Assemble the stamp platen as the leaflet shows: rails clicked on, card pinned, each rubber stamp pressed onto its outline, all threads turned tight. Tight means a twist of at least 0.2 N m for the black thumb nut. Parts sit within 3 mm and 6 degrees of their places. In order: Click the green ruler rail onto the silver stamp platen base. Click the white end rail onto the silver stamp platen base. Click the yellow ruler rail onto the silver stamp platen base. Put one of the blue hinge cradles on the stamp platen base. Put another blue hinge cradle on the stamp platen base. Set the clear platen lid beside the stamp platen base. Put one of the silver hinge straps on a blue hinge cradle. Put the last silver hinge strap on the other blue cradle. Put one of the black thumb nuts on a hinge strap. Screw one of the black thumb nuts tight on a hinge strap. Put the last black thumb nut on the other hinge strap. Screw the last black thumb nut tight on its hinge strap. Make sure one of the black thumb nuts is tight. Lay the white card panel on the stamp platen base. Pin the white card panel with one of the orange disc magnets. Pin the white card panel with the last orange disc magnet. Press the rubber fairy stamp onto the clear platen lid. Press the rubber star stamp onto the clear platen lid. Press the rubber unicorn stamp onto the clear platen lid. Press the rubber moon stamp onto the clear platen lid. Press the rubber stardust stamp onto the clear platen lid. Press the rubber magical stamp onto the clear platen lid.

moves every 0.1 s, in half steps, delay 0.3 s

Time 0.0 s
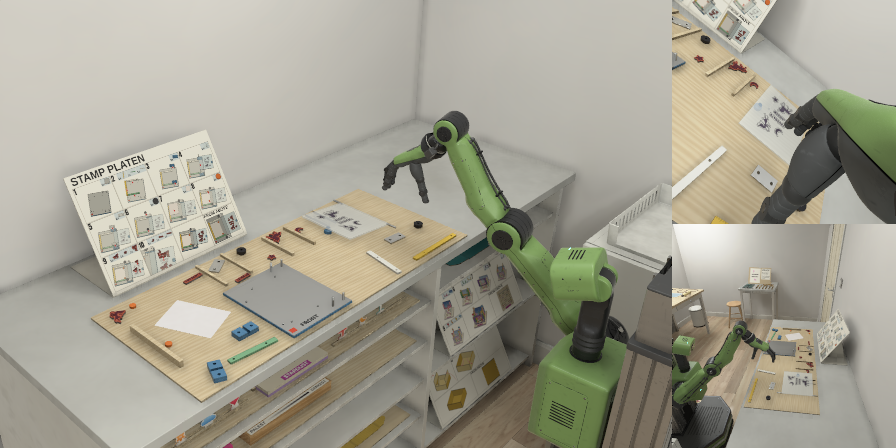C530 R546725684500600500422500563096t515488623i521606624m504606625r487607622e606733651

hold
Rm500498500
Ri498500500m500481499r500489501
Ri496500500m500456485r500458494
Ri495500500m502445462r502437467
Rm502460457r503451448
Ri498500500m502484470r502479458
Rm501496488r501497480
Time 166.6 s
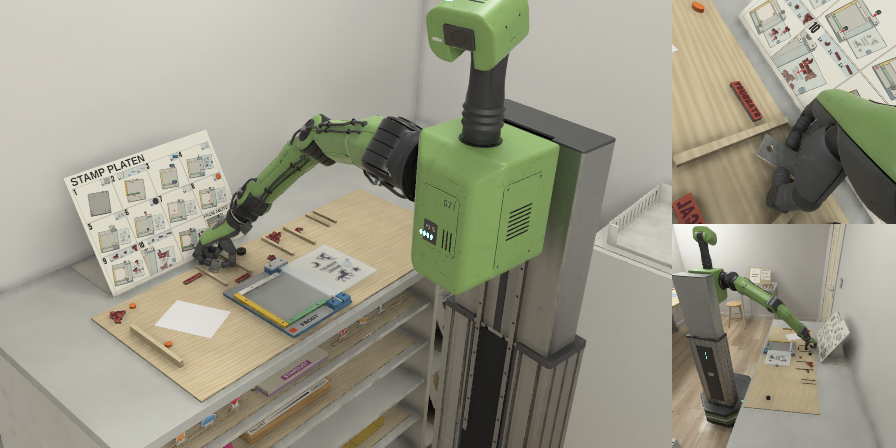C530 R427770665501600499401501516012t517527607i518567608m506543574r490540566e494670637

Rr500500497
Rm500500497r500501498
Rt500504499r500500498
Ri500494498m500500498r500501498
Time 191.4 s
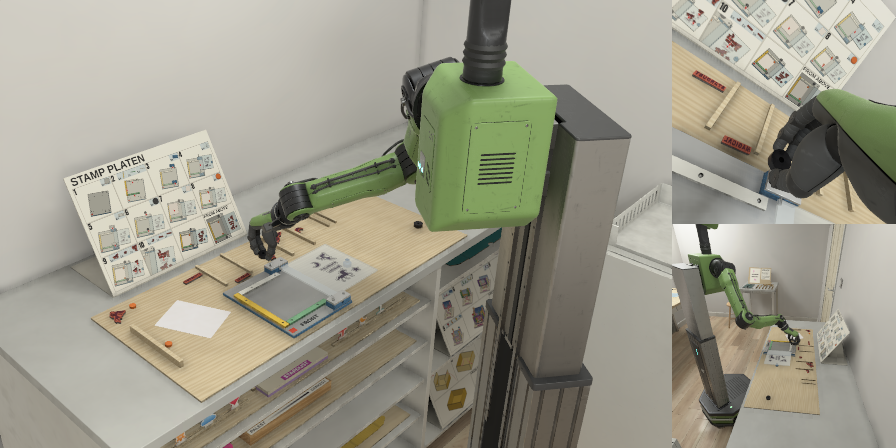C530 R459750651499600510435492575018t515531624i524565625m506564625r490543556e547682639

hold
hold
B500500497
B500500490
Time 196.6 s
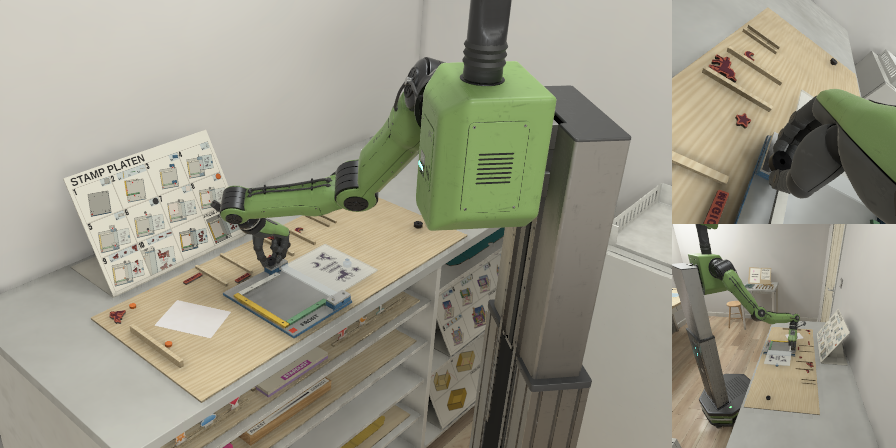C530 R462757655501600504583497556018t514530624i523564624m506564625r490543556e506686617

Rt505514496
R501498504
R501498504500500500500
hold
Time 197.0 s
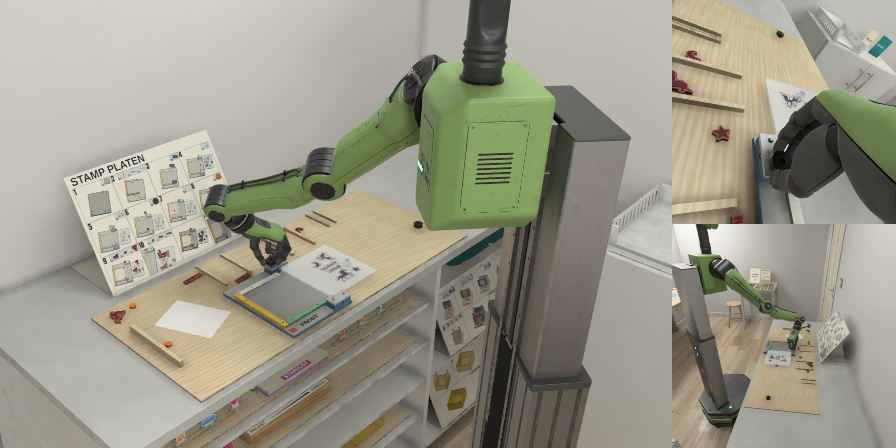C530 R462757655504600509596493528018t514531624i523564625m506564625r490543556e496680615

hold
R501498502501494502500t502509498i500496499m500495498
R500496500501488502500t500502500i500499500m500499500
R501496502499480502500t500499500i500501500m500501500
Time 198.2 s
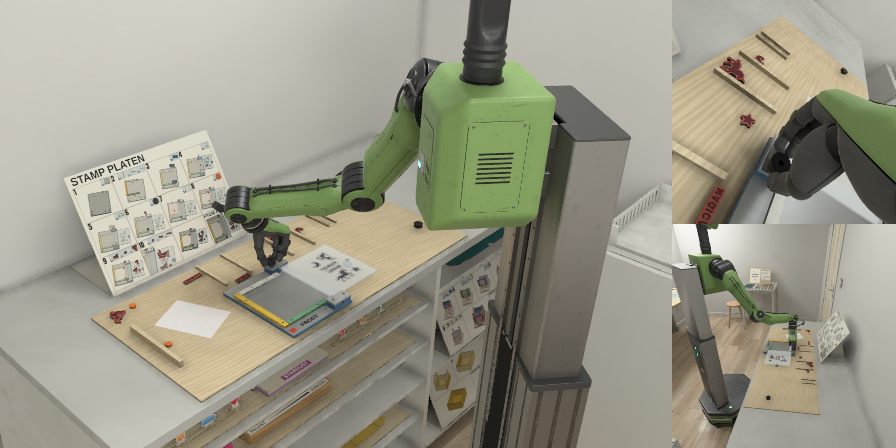C530 R463757655500600498552502585026t516526625i523568625m506568625r490543556e524691623

R499502496508404498500i500502500m500501500r500499505
R499502496512404492500r500499506
R499502496516404491500r500499505
R501502496521404494500
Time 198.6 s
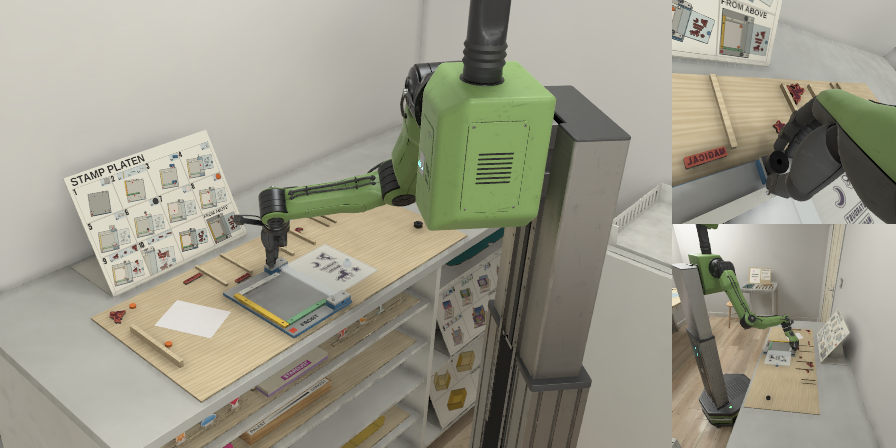C530 R463757655501600500472500596027t515525624i523568625m506568625r490541561e542689631

R503502495522410496500
R501502498514444498500r500500501
hold
R500502500500498500500
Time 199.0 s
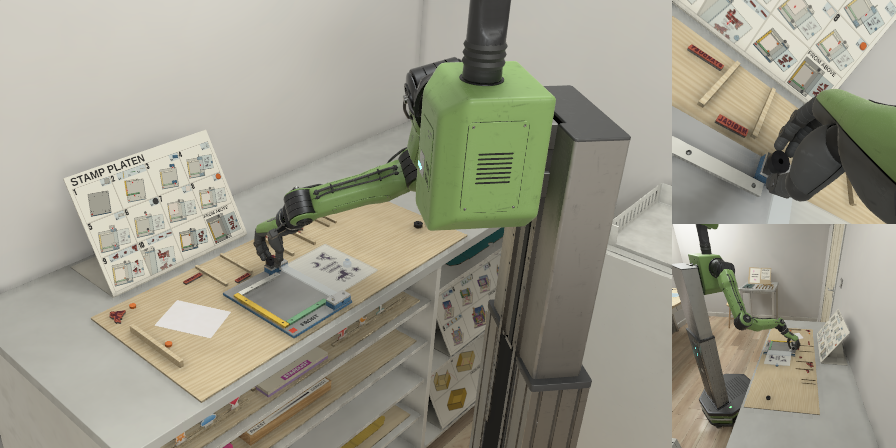C530 R463757655502599514421493561028t515525624i523568625m506569625r490540565e552683638

hold
Rt500504500i500497500m500496500
R498502501500502500500t500505500m500495500
R496502501500504500500i500496500m500495500
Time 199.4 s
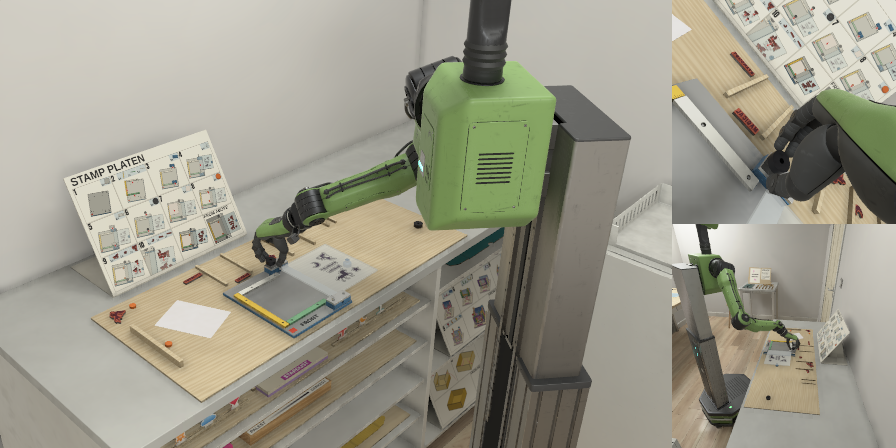C530 R463757655500598519412491546028t515525624i523569625m506569625r490540566e553682639

R498502501498506501500t499504500i500502500
R500500500498508501500t500504499i500499500m500498499
R500500500496518499500t501511497i500496499m500495498r500500498
R498500501492532500500t502514496i499493499m499493497r500500497
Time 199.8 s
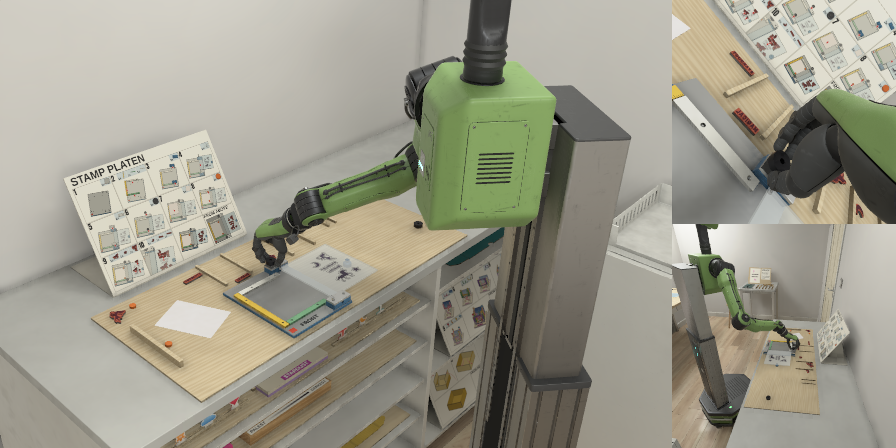C530 R463757655500598518413491548022t515529625i523566625m506565626r490540566e553682639

R497500503485558504500t502510497i499496499r500500497
R497500505479582508500t503512497i499495499m500493498r500500497
R497498505480594510500t503514496i499494498r500500497
R497498505484598509500t503516495m500494498r500500497
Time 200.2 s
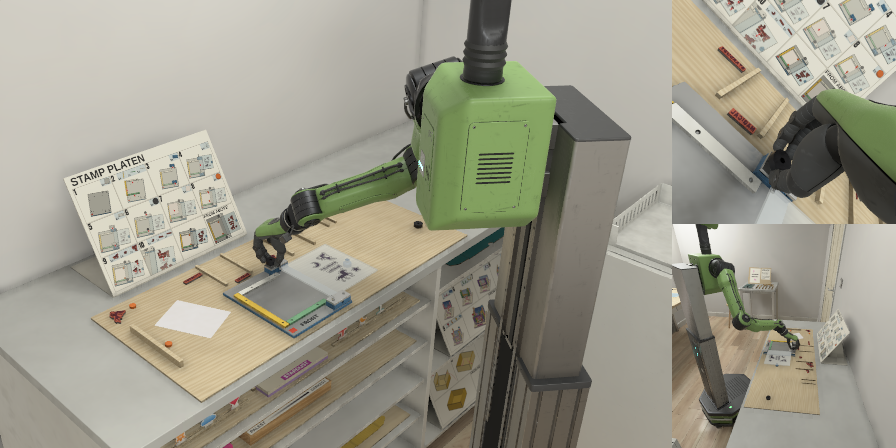C530 R463757655503599513424494564019t514531624i524565625m506564625r490540564e549685636

R497498505489598505500t503517494i499493498m500493497r500500497
R497498503494598500500t503518494r500501497
R497500503496598495500i499494499m500494498
R497498503500598494500r500501498
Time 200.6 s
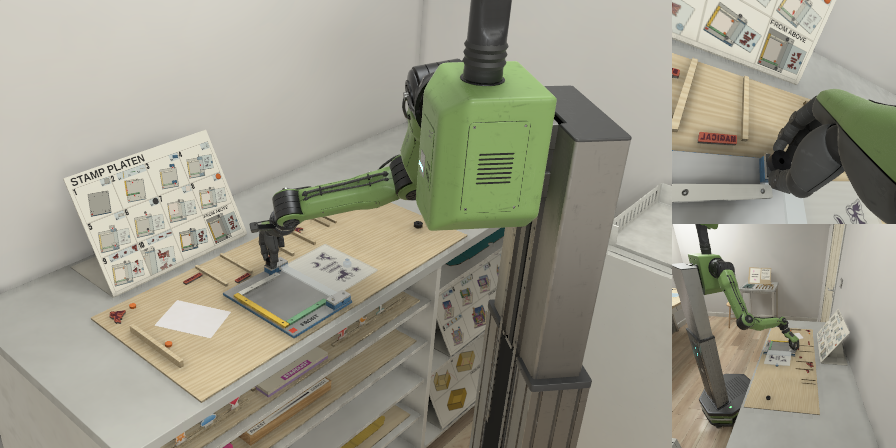C530 R463757655499600498484501599018t514530624i523564625m506563625r490540560e538690629

R499498502507598496500
R498500501512596499500
R500498500514582498500t505518494r500501499
R500500500513566496500
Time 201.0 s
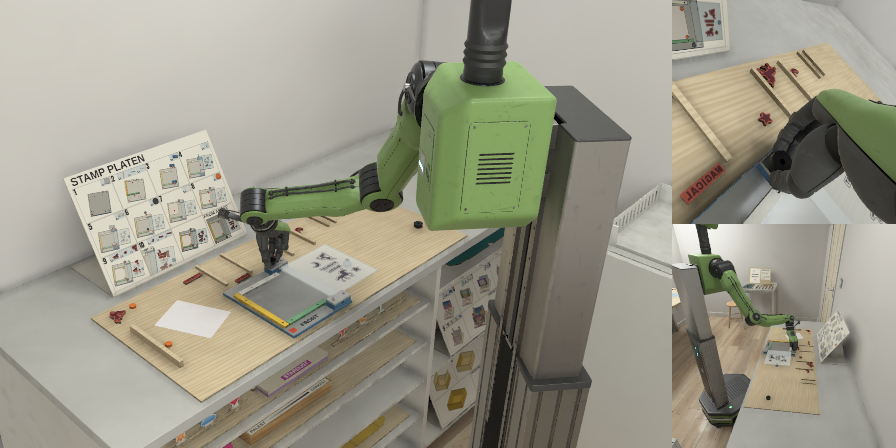C530 R462757655500600497554502584018t514530624i523564625m506563625r490541557e517690621

R499500502512560497500
R499498502508542498500
R501500502504518499500
hold
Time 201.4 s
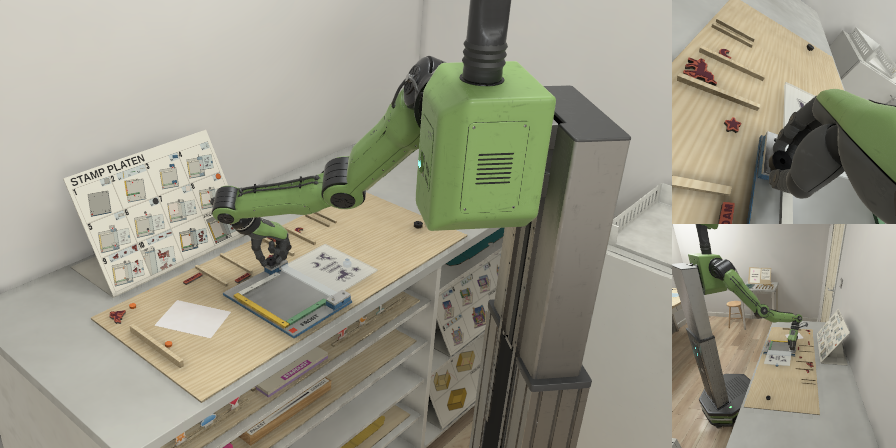C530 R462758655503600507591495541018t515531624i523564625m506564625r490542556e499682616

hold
R501498502501496502500t502511497i499496498m500494498
R502498501501490502500t500503500i500499500m500499500
R502498501499478502500t500499500i500501500m500501500
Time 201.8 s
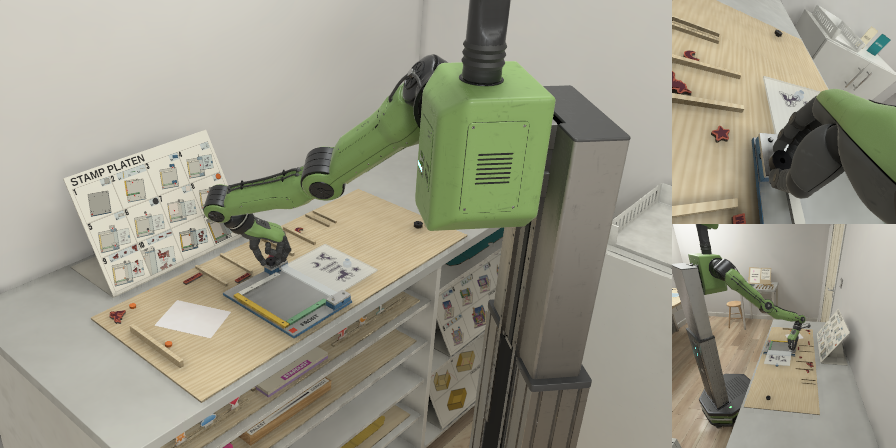C530 R462757655504600509596494528018t515531624i523564625m506564625r490542556e495680615

R502498501495466504500t500498500i500502500m500503500
R501498504488440503500t500497500i500503500m500504500
R501500504482416501500i500503500
R503500503485404500500
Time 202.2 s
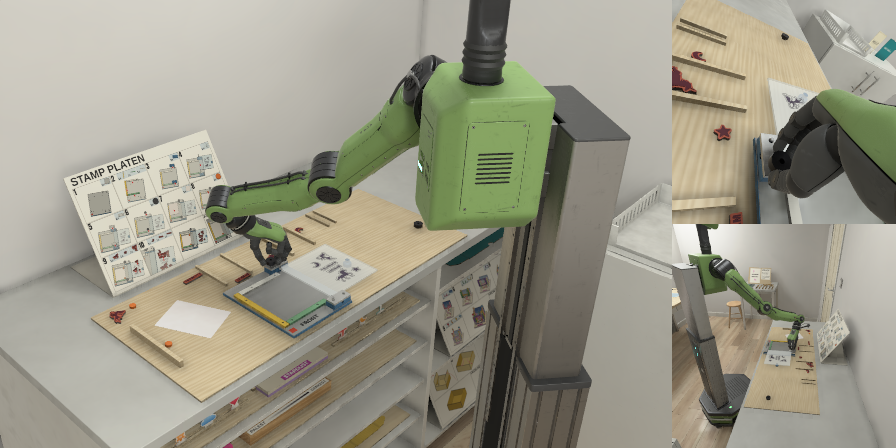C530 R462757655502600508592495539021t515529624i523566626m506565625r490542556e503685617

R500500500490402501500r500500501
R500500500497404503500r500499503
R499502498502404506500
R499502496505404503500r500499503
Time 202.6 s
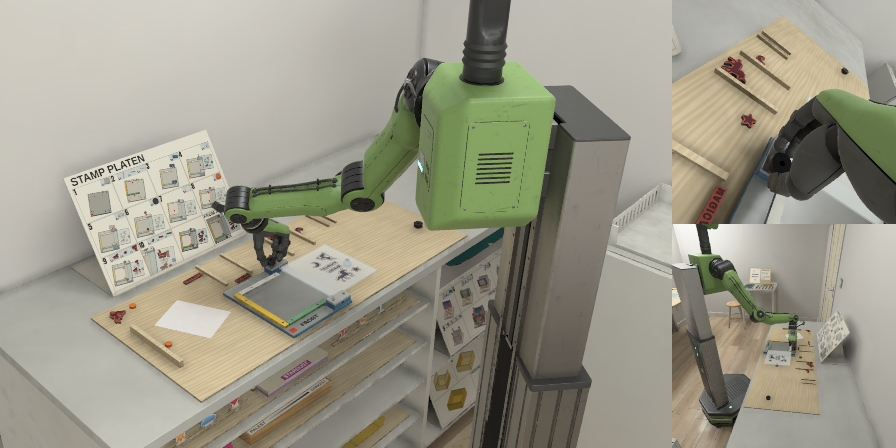C530 R463757655499600498551502586027t515526624i523569625m506569626r490542556e523691623

R499502496508404498500t500500499
R499502496513404494500t500499500r500499503
R498502494517404493500r500499504
R498502494521404494500r500499505
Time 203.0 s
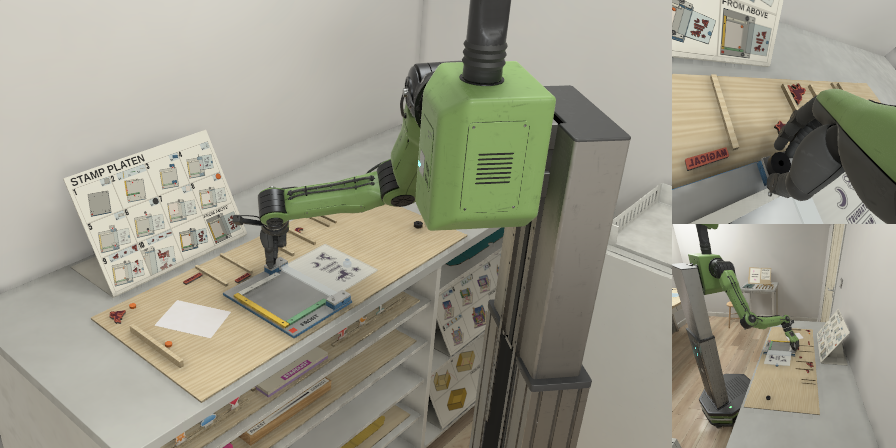C530 R463757655500600499482501598027t515526624i523569625m506569626r490541559e541689631

R501502496524410496500
R503502497516444498500
hold
R498500501500498500500r500500501
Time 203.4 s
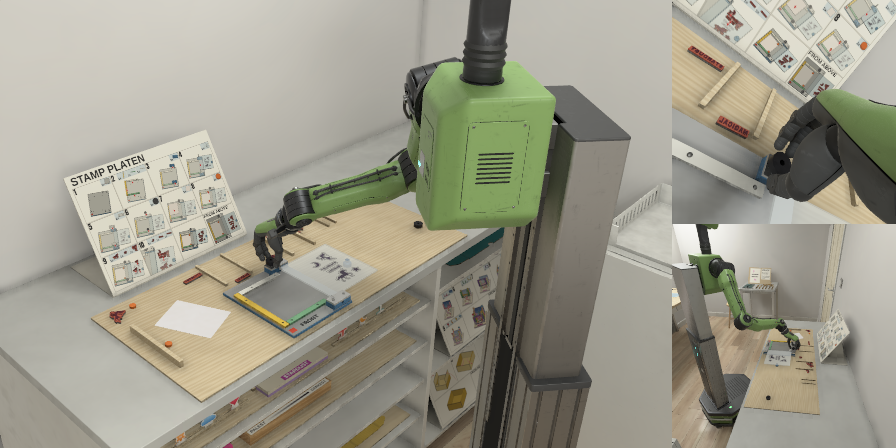C530 R462757655502599514421493561028t515525624i523569625m506569626r490540564e552683638

hold
R500500500t500504500i500496500m500495500
R502500499500502500500t500505500i500495500
R502502501500504500500t500505500i500495500m500494500
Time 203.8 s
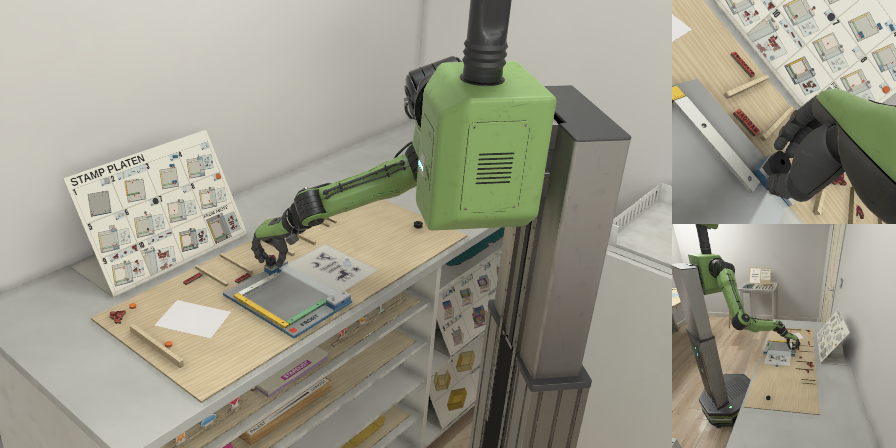C530 R463757655500598519412491547028t515525624i523569625m506569626r490540566e553682639

R501502502498506501500t500505500i500495500m500499500
R501500502498508501500t500504499i500498499m500497499
R501500502496516499500t501510497i499495498m500494497r500501498
R499500502492530500500t502516494i499492497m500491496r500500497
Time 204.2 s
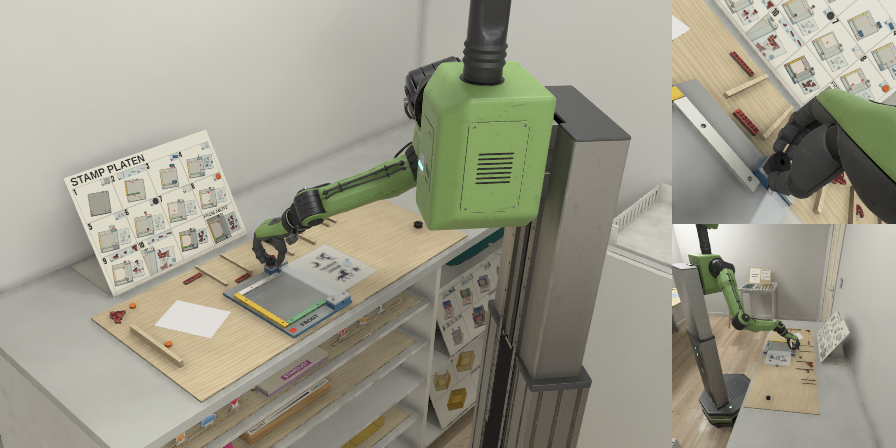C530 R463757655500598518413491548021t515529625i524565626m506565626r490540566e552683638

R499500504485558504500t502516495r500500497
R499500504479584508500t502517495i499492498m500491497r500500497
R499498504481596507500t502511497i499494498m500495498r500500497
R499498504486598508500t502512497r500500497
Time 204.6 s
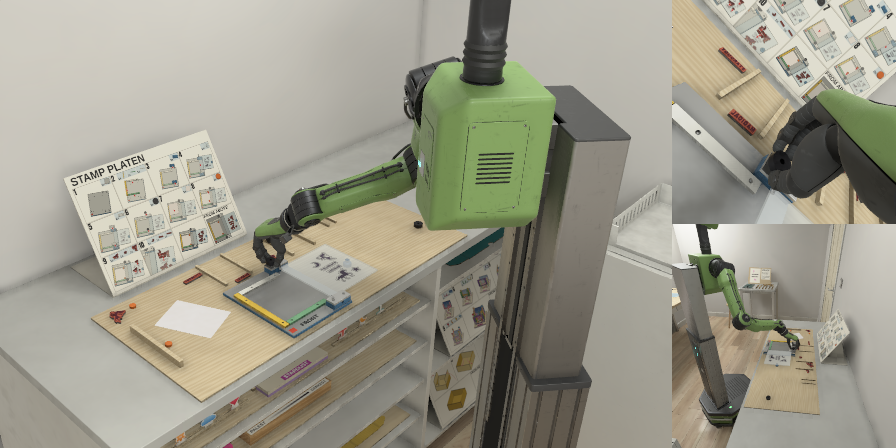C530 R463757655502599513423493564018t515530624i524564625m506563625r490540564e550685636

R499498504489596505500t502515496i498493498m499494498r500500497
R499498502494596500500t503517495r500501497
R499498502497598497500t503519494m500494498
R499500502500598494500r500501498
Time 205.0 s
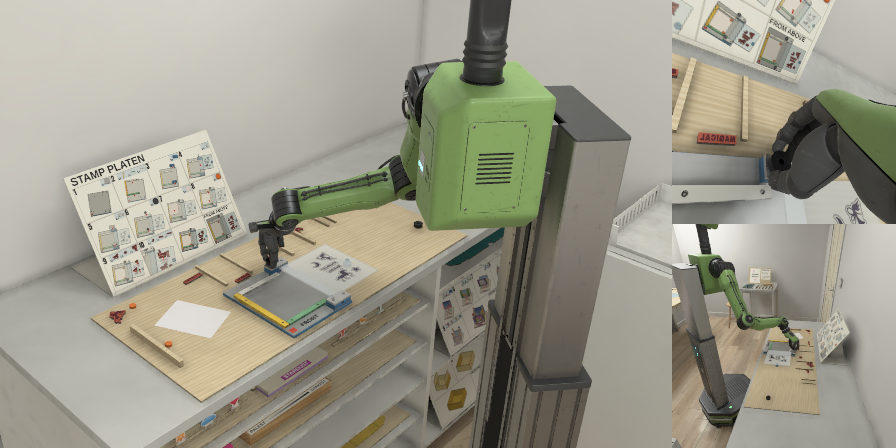C530 R463758655499600499484501599018t515529624i524563625m506562624r490540560e538690629

R499498502505596496500r500501498
R500498500512594499500
R500498500514582498500
R500500500513570496500t504517495m500493498r499501500
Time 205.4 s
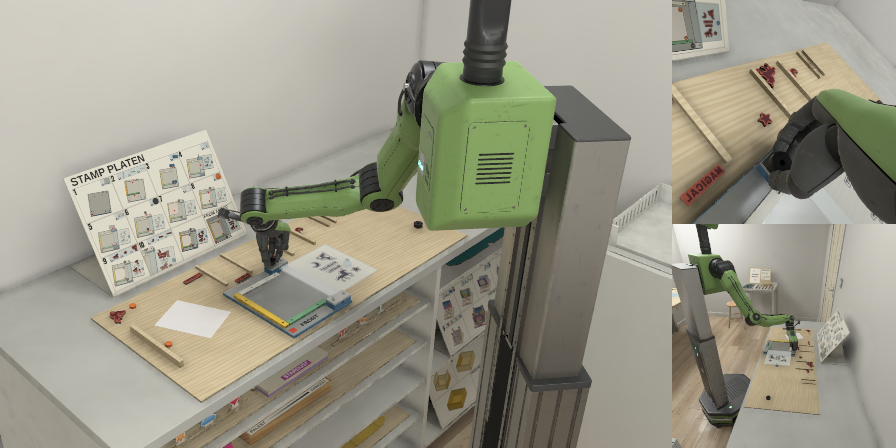C530 R462757655500600499561501579018t514530624i524563625m506563625r490542557e517690621

R499500502512562497500
R501498502508538498500
hold
Rt505517495i499493498m499491497
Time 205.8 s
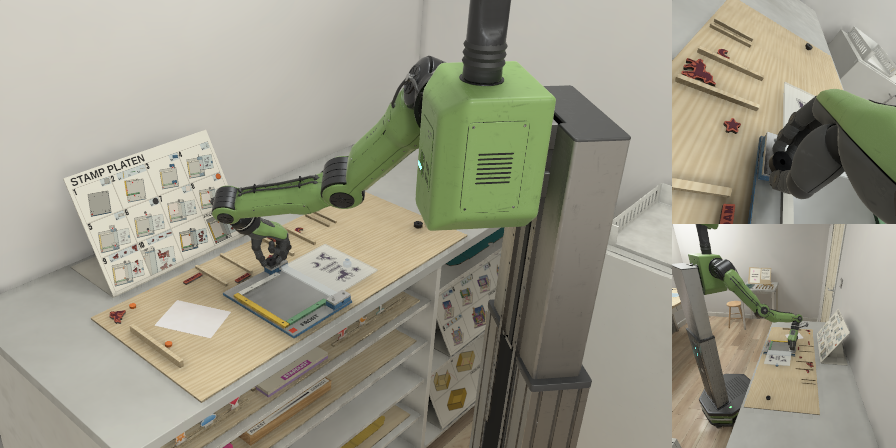C530 R462758655503600507592495539018t514530624i524563625m506563625r490543556e498682616

hold
Rt504514496i499494498m500493497
R500500500501496502500t501505498i499498499m501498499
R500498500501492502500t499500500i500501500m501501500
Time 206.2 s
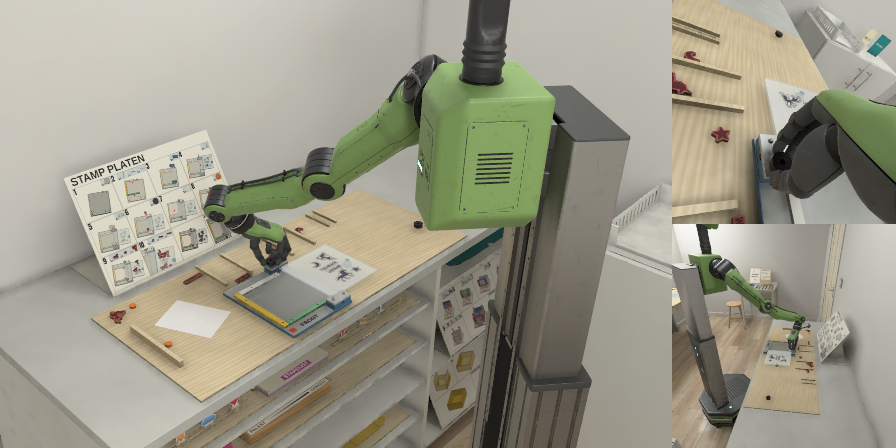C530 R462757655504600509596493529018t514530624i524563625m506563625r489543556e496680615

R500498500499480502500t499498500i500502500m500502500
R502498501495468504500t499497500i500503500m500503500
R503500503488442503500t500497500i500503500m500504500
R503500503484418500500t500498500i500502500
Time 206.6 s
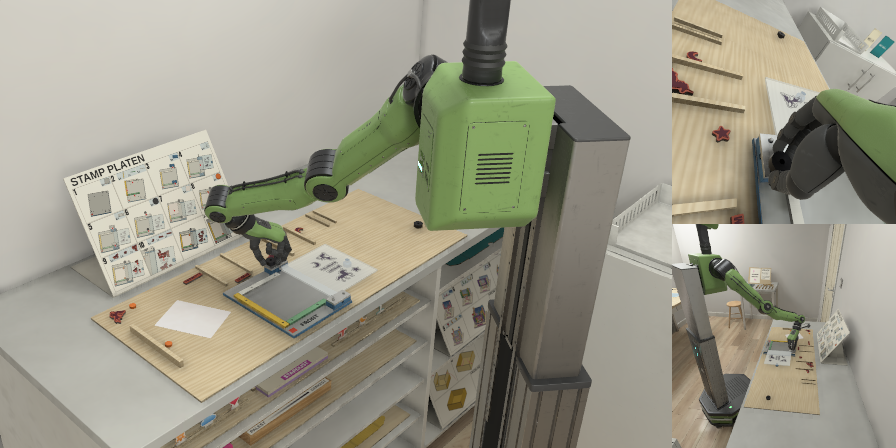C530 R462757655503600509593494535022t514528624i524565625m506565626r489543556e500683616

R502500501484406500500r500499503
R500500500490402501500t501499500i500501500r500499505
R502500499497404503500r500499505
R501502498501404504500r501499505
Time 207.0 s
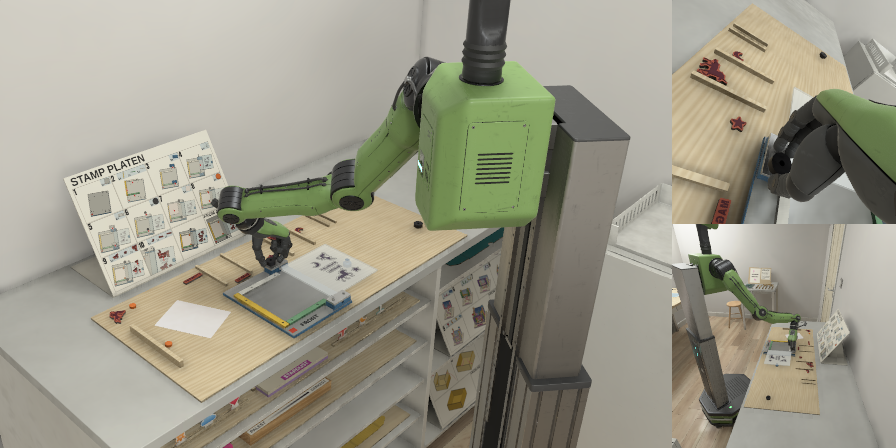C530 R463757655500600500568500574027t514526624i524567625m507569626r489543556e518690621

R499502496505404503500r501499504
R499502496508404498500r500499504
R499500496513404494500
R499502496517404493500
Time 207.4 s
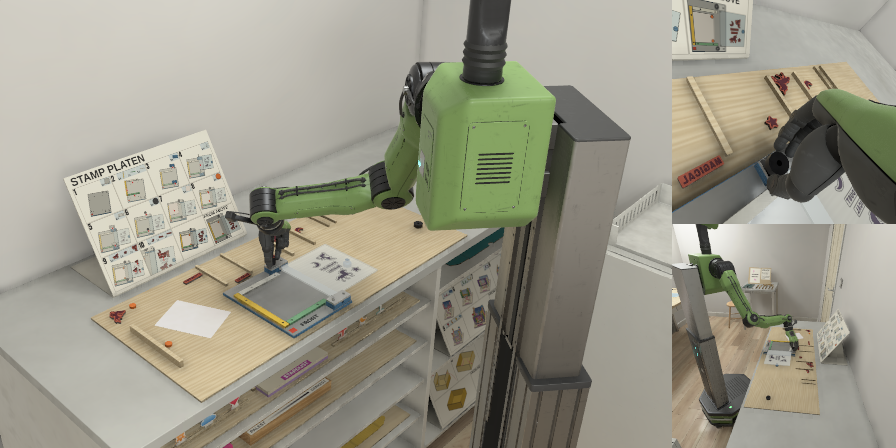C530 R463757655500600498501502600028t515525624i524568625m507569626r490541563e538690629

R501502496521404494500
R503502495522408496500
R501502498516442498500
R500502500506478500500
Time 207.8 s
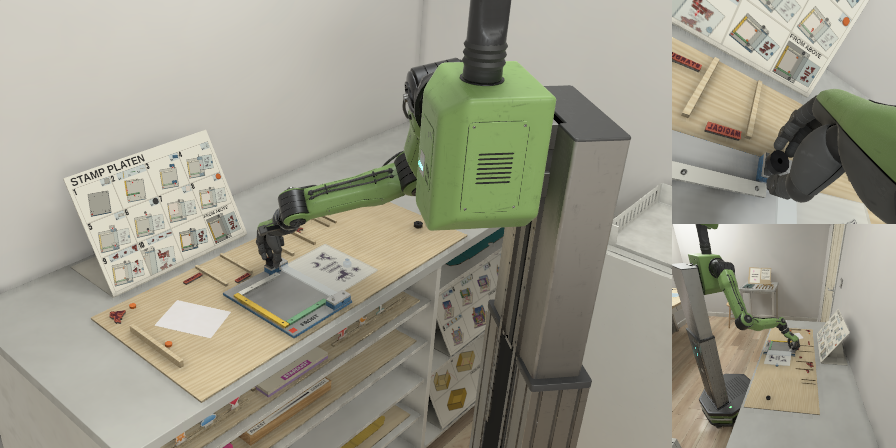C530 R463757655503600509434495575028t515525624i524568625m506569626r490540566e550684637

hold
hold
R500502500500504500500t500503500i500497500m500496499
R498504501500506500500t500504500i500496500m500494499
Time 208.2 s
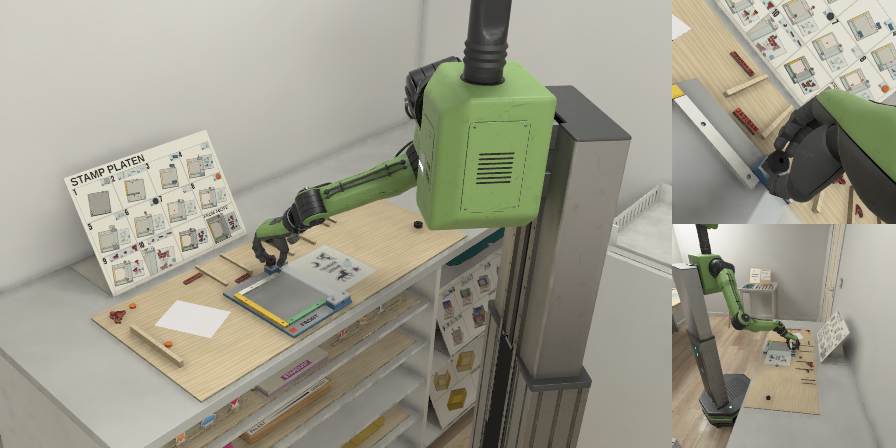C530 R463757655499598519412491546029t515525624i524569625m507569626r490540566e553682639

R498502501498506501500t500504500i500496500m500495500
R498500501498508501500t500504500i500501500m500501500
R500500500496516499500t500504500m500501500
R501500502492530500500t501505499i499497499m500497499
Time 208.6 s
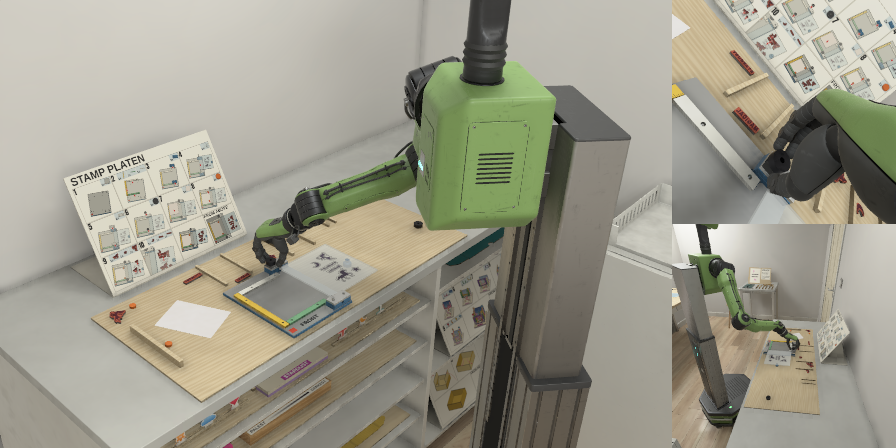C530 R463758655500598518413491548023t515528624i524566625m507565625r490540566e553683638

R497498505485558504500t501510497i499493499m499493498r500500497
R497498505479584508500t501507497i499494499m500494498
R497498503481594507500t502510497
R499498502484596509500t503512497i499495499m500497499r500500497
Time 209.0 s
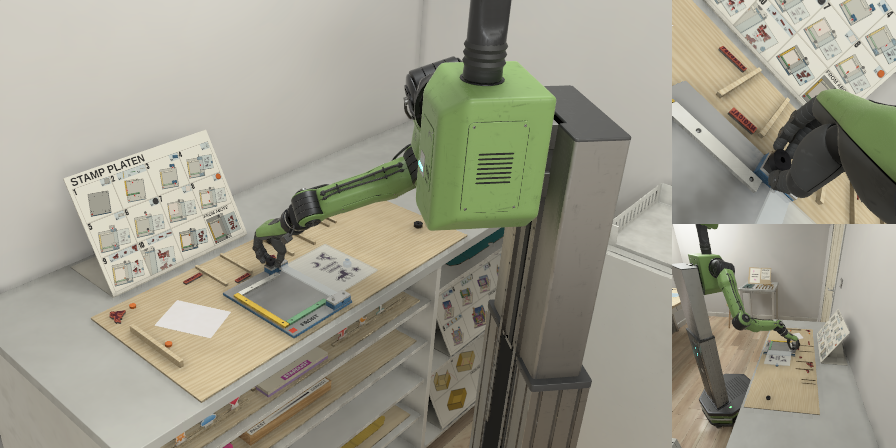C530 R463758655502599511428494570019t514530624i524565625m506564625r490540565e550685636

R499498502489598505500t503514496m500496499
R499498502494598500500t503516495i499494498r500500497
R497498503496598495500m500495498r500501497
R497500503500598494500t504517495i499493498m499494498
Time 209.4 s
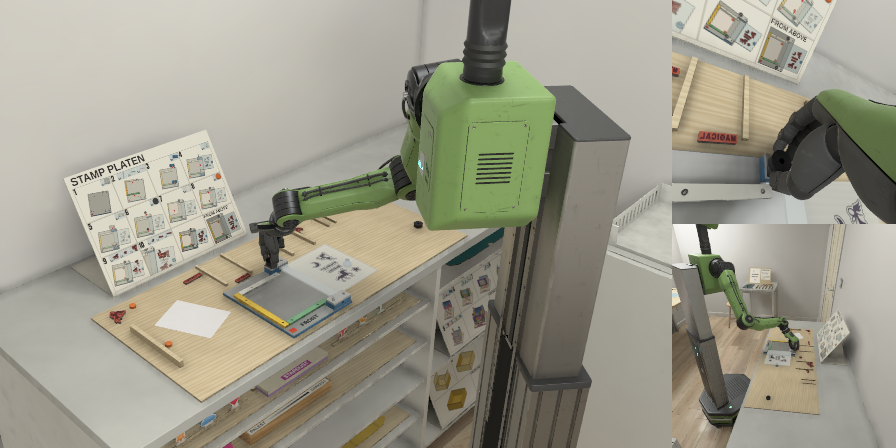C530 R463758655499600498483501599019t514530624i523564625m506563624r490540562e538690629

R499498502505598496500r500501497
R498498501512596499500
R498498501514584498500
R499498502513570496500r500501499
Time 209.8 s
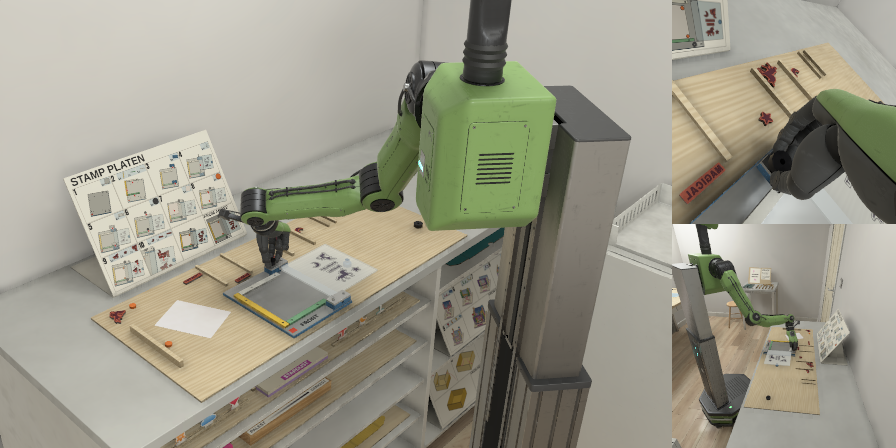C530 R463758655500600497553502585018t513530624i523563625m506563624r490541558e518690621

R499498502512562497500
R501498502508540498500
hold
hold
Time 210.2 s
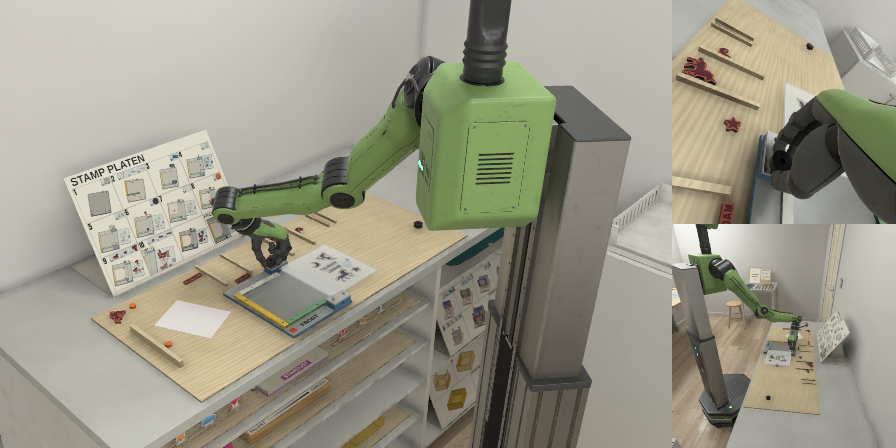C530 R462758655503600507591495540018t513531624i523564625m506563625r489542556e498682616

R503498503501496502500t504513496i499493498m500494498
R502498501502490501500t501505499i500498499m500498499
R503498503499480502500t500499500i500501500m500501500
R503498503495466504500t500498500i500502500m500502500
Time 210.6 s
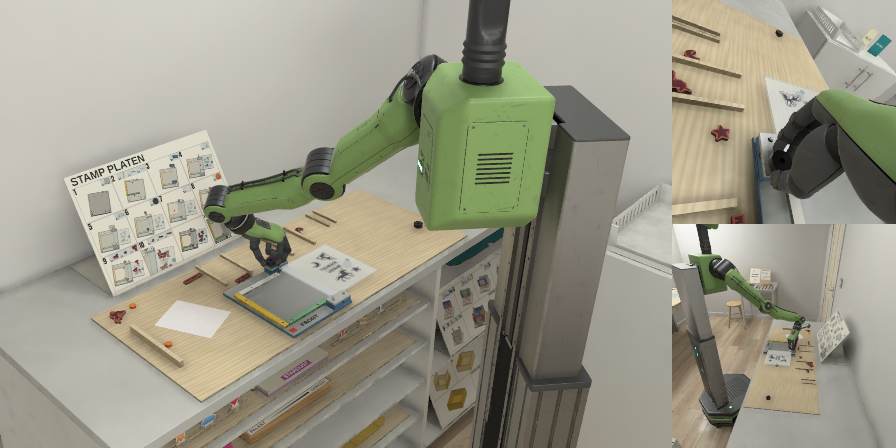C530 R462758655504600509595494529018t513531624i524564625m506563625r489543556e496681615

R504500505488440501500t500498500i500503500m500504500
R504500505484416500500t500498500i500503500
R503500503485406500500
R502500499490402501500
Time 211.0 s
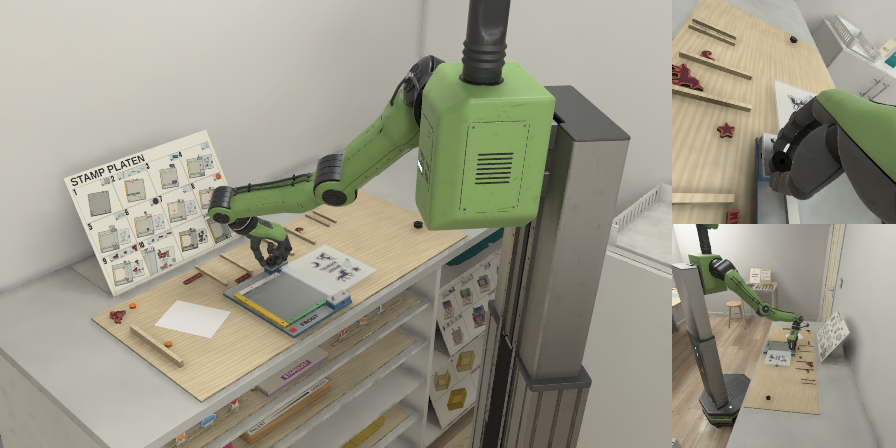C530 R462757655501600507588496548022t514528624i524566625m505565625r489543556e508687618

R500502500497402503500t500501499
R499502498502402506500
R499500498505404503500
R499502496508404498500
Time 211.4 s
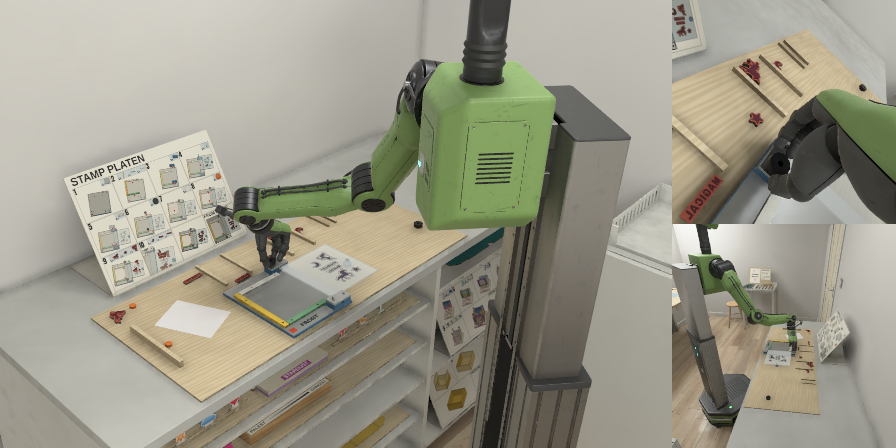C530 R463757655500600497535503594027t514526624i524568625m505568625r489543556e529691625

R499502496513402494500t500499500m500501500r500499504
R499502496517402493500t501499501r500499505
R499502496521404494500t501499501m501501500r500499505
R501502496522412496500t501499501r500499505
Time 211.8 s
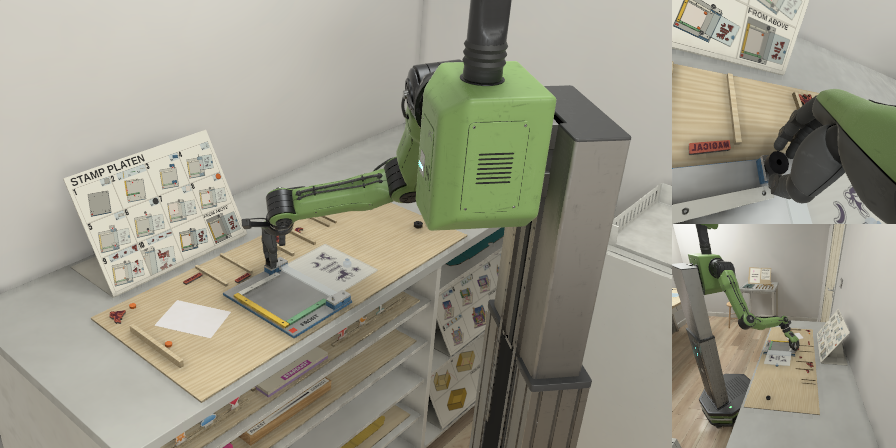C530 R463757655502600501464499593026t514527623i524568625m505568625r489543556e545688633

R501502496514444498500r500499505
hold
hold
hold
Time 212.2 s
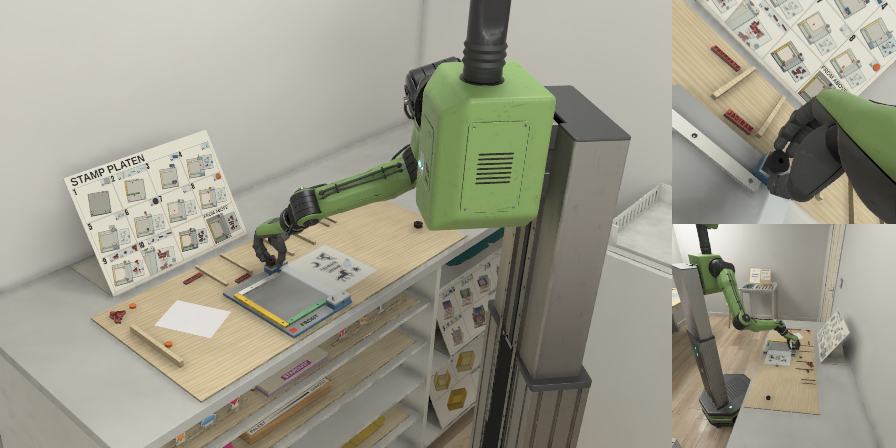C530 R463757655500598518414491550028t515525624i524568625m506569625r490541563e553682639

hold
R500500500500502500500t500505500i500496500m500496500
R498500501500504500500t500506500
R498500499500506500500i500495500m500496500
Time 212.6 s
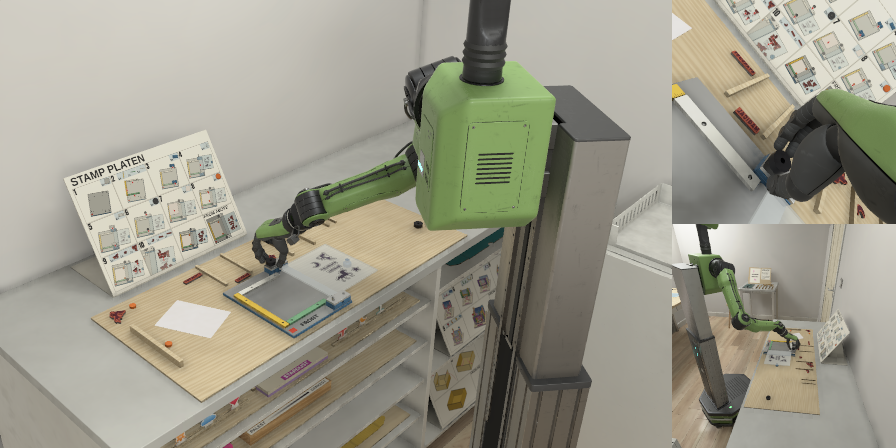C530 R463758655500598518412491547028t515525624i524568625m506569625r490540566e553682639

R498500499498508501500i500501500m500495500
R498500501496516501500t501503499i500499500m500499500
R499500502492530500500t502510497i499495498m500497498r500500499
R499498502485558504500t502513496i499494498m500496497r500500497
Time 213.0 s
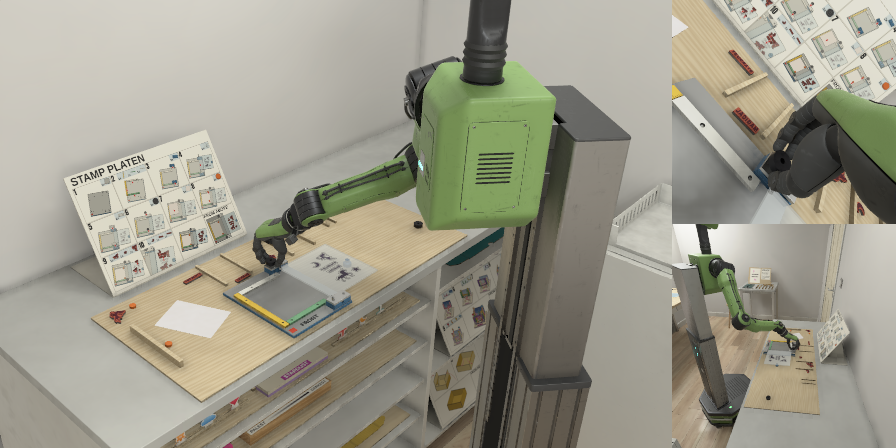C530 R463758655500598518414491550021t514529625i524565626m506565625r490540566e552683638

R497498503479584508500t502510497i499495499m500496498
R497498505481596507500t502511497i499495499r500500497
R499498504486598508500t503513497i499494499m499496499r500500497
R499498504489598505500t504515496m499495499
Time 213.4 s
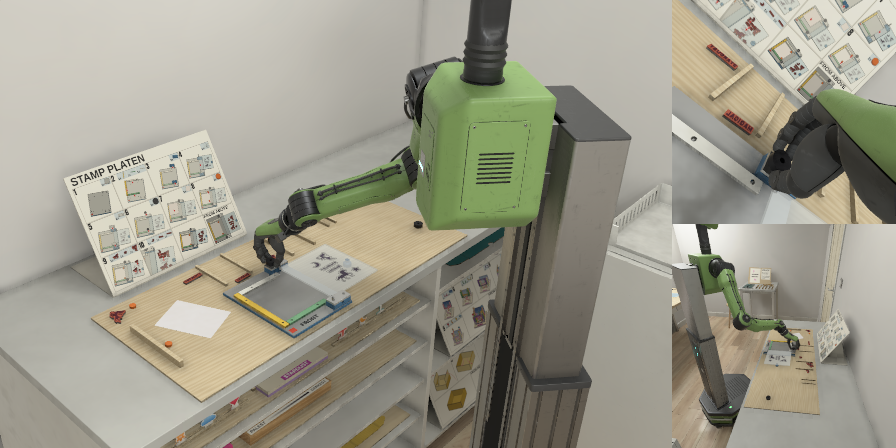C530 R463758655502600508435495576019t514530624i524564625m507564624r490541564e547687634

R499498504494598500500t504517495i499493498r500501497
R499498502497598497500
R499498502500598494500t504519494i499493498m500494498r500501497
R499498502505598496500
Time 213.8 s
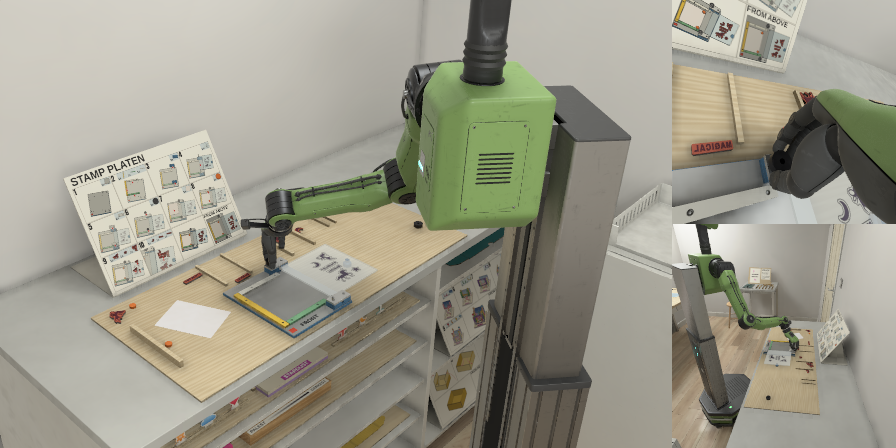C530 R463758655499600497502503600018t514530624i524563625m506563624r490541560e533691627

R498498501512596499500
R500498500514584498500t504518495r500501499
R499498502513570496500
R499498502512562497500
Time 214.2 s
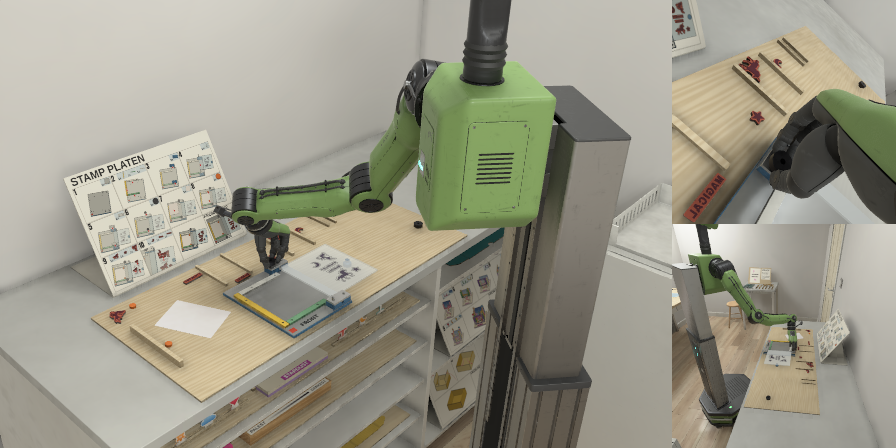C530 R462758655499600500568501573017t513530624i524563625m506563624r490542557e512689619

R501498502508538498500
R502498501504514499500
Rt505516495i498491497m500492497
hold
